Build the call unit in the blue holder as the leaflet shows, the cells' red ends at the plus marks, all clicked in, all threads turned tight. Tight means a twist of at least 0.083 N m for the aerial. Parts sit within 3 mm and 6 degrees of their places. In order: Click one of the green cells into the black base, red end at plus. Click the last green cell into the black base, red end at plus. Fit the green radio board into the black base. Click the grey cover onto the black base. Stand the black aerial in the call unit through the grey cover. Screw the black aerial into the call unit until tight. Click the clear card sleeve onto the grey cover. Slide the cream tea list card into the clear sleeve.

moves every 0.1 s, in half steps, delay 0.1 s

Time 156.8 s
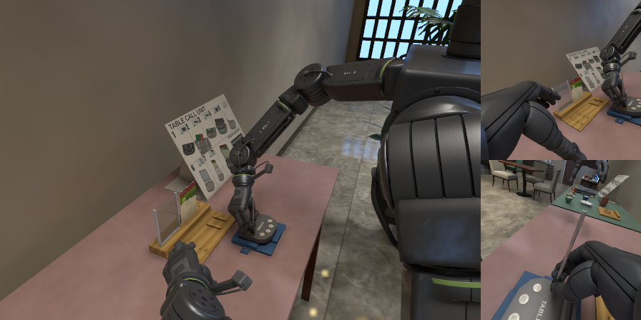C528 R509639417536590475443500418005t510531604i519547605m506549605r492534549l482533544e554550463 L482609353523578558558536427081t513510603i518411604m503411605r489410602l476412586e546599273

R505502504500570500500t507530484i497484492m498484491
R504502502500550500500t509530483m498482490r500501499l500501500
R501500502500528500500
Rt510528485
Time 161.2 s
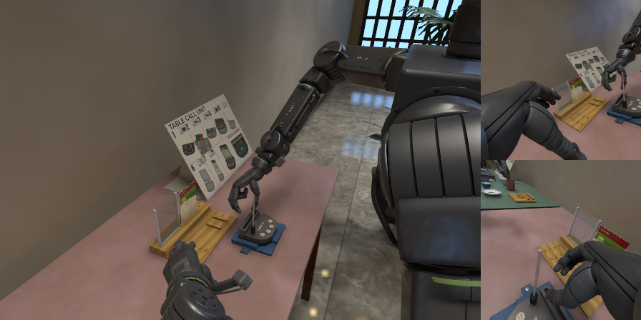C528 R502626423504590456401499490029t513519605i520560606m505562606r491534555l482533550e569536474 L482609353523579558558536427081t513510603i518411604m503411605r489410602l476412586e546599273

R379438514492540502500
R374440514492540502500
R375440511490540503500
R375440511490540503500
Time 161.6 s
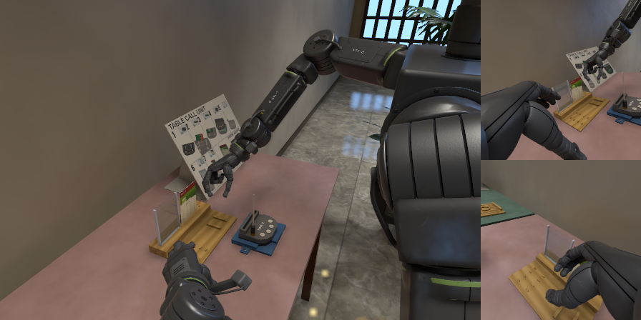C528 R482615426493587452401499512028t513519605i520560606m505560606r491534555l482533550e560529469 L482609353523579558558536427081t513510603i518411604m503411605r489410602l476412586e546599273

R374442510488540502500
R378452505488540502500
R398480491488534502500
R428512479490528503500e454538460
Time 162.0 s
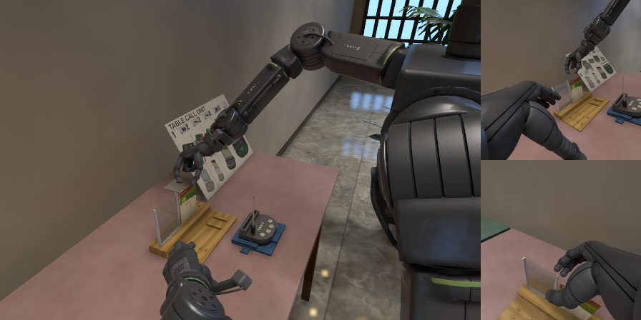C528 R461606427481584449406500534028t513519605i520560606m505560606r491534555l482533550e548524460 L482609353523579558558536427081t513510603i518411604m503411605r489410602l476412586e546599273

R460524479494518501500e473542476
Re491530492
hold
hold
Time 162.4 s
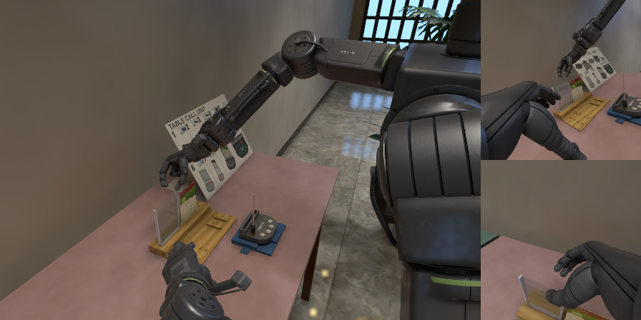C528 R453609424476582448410501544028t513519605i520560606m505560606r491534555l482533550e542528455 L482610353523578558558536427081t513510603i518411604m503411605r489410602l476412586e547599273

hold
hold
R495522487
R491542475501498502500
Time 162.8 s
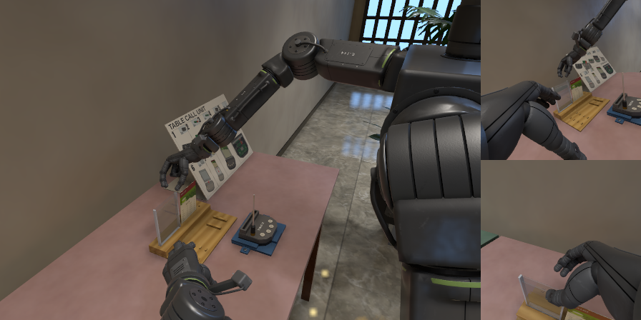C528 R453609424475582448410500544028t513519605i520560606m505560606r491534555l482533550e542529455 L482609353523578558558536427081t513510603i518411604m503411605r489410602l476412586e546599273

R487552468
R489546472
R493534479
R496522484
